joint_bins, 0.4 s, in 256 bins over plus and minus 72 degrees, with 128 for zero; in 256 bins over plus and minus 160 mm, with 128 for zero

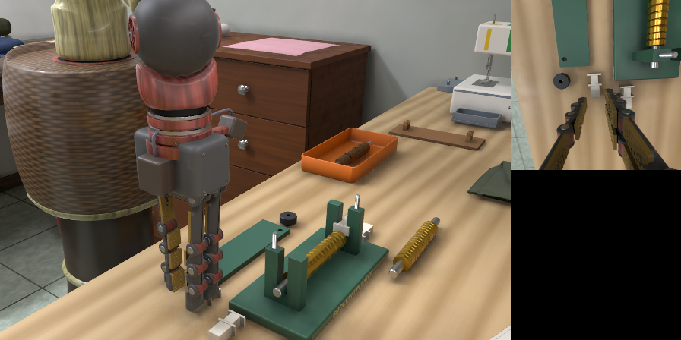R joints 25 46 22 65 0 47 60, 681 -306 48, 0 0 -100, 100 8 0, 30. Torso joints 250. Camera 1055 -620 383, -61 70 -38, 75 66 1

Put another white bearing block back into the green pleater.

128 131 129 127 128 126 127 57 128
